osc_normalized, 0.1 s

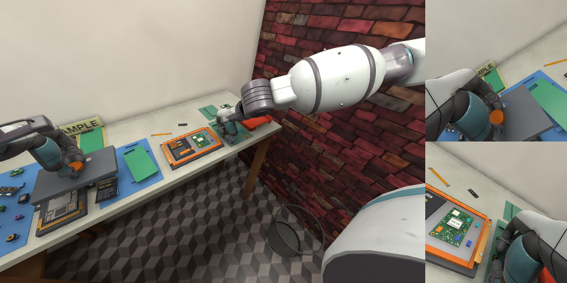R 611 -333 5, 0 0 -100, 99 -12 0, 7, tips 25 39 134, 26 78 136, 8 54 93. L 629 143 118, 2 -3 -100, -100 0 -2, 27, tips 21 -35 154, 34 -83 155, 8 -83 155. Base. Camera 248 -43 428, 60 -38 -70, -53 -85 0

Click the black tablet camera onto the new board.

[0.000, 0.000, 0.000, 0.000, 0.000, 0.000, 0.97, -0.003, 0.015, 0.000, 0.000, -0.019, 0.000, 0.000, 0.000, 0.000, 0.000, 0.000, 0.000, 0.000, 0.000, 0.000, 0.80, 0.000, 0.000, 0.000, 0.000, 0.000, 0.000, 0.000, 0.000, 0.000, 0.000, 0.000, 0.000]
